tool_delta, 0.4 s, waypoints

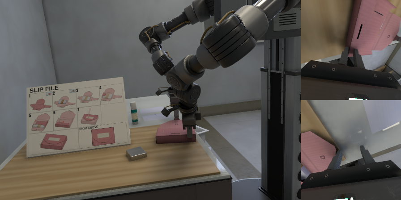R 94 408 1283, 0 100 1, 11 -1 99, 56. L 118 381 985, 5 90 42, 10 -43 90, 17. Base. Camera 432, -2 23 97, 99 10 0

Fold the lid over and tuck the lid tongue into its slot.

R500492468494500499501 L500499501500500500499
